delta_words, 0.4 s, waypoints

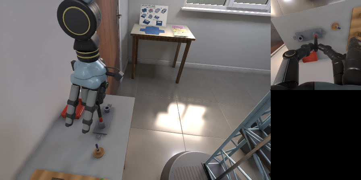R -123 352 344, -1 100 -1, -34 -1 -94, 9, tips 0 -17 176, 30 108 170, 0 15 178, -30 108 170. Camera 1353, 3 64 77, 100 -4 0

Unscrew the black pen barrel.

R up 1 away 1 ccw 12 close 9t500510496i500501499m500487495r500501499
